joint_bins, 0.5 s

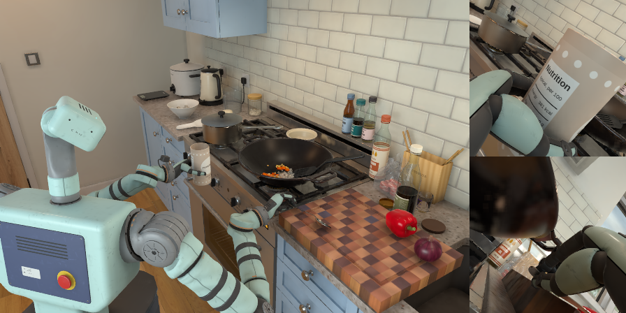R joints 6 44 -2 122 -22 -82 97, 499 -478 47, 62 -61 -49, 35 -34 87, 0, tips 13 35 105, 18 43 106, 2 45 105. L joints 63 12 -46 107 21 -71 148, 515 -169 139, 23 -95 -21, -97 -24 2, 52, tips 12 -7 104, 18 -71 105, 4 -73 105. Torso joints 203. Camera -519 -593 721, 86 26 -44, 27 -96 -3

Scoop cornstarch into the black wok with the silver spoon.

128 128 128 128 128 128 128 3 123 101 142 130 150 139 127 137 132 128 128 128 128 128 128 128 119 128 128 128 128 128 128 128 128 128 128
